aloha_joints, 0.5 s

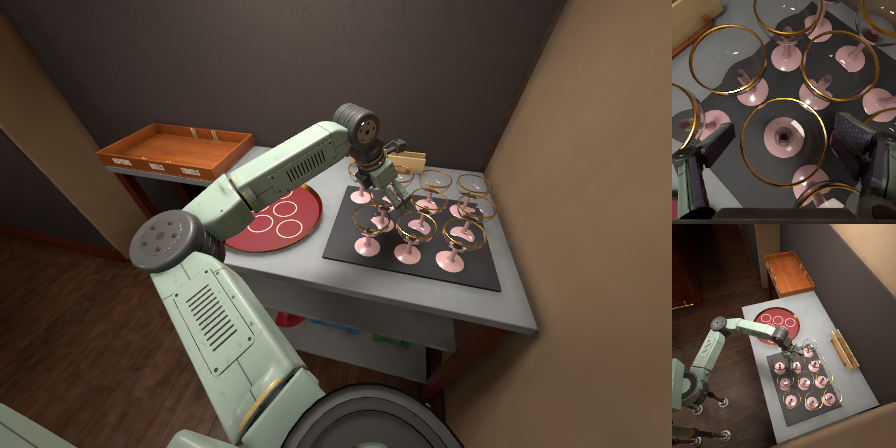R joints -70 94 74 105 80 75 4, 774 66 109, 38 -32 -87, -66 -75 0, 112. Torso joints 574. Camera 234 27 508, 68 24 -69, 33 -94 0
[-1.216, 1.634, 1.285, 1.830, 1.398, 1.311, 0.077, 0.93, 0.574]

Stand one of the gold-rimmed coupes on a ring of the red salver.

[-1.218, 1.633, 1.290, 1.836, 1.405, 1.305, 0.064, 0.72, 0.574]
